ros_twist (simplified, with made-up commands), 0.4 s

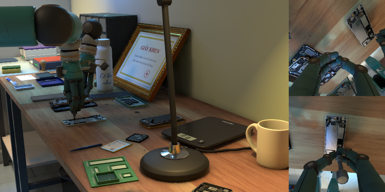R 501 -82 58, 0 0 -100, 15 -99 0, 3, tips 0 -9 145, 12 9 146, -12 13 145. L 562 49 56, -29 -12 -95, -70 -65 29, 0, tips 0 6 145, 12 -4 146, -12 -3 146. Base. Camera 172 -1256 391, 43 87 -25, 90 -45 -2

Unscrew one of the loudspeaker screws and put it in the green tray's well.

right_twist: {linear: {x: -0.002, y: 0.003, z: 0.001}, angular: {x: -0.01, y: 0.00, z: 0.90}}
right_gripper: {position: 0.000}
right_thumb: {thumb_x: 0.000, thumb_y: 0.000, thumb_z: 0.000}
right_index: {index_x: 0.000, index_y: 0.000, index_z: 0.000}
right_middle: {middle_x: 0.000, middle_y: 0.000, middle_z: 0.000}
left_twist: {linear: {x: 0.000, y: 0.000, z: 0.000}, angular: {x: 0.00, y: 0.00, z: 0.00}}
left_gripper: {position: 0.000}
left_thumb: {thumb_x: 0.000, thumb_y: 0.000, thumb_z: 0.000}
left_index: {index_x: 0.000, index_y: 0.000, index_z: 0.000}
left_middle: {middle_x: 0.000, middle_y: 0.000, middle_z: 0.000}
cmd_vel: {linear: {x: 0.000, y: 0.000}, angular: {z: 0.000}}
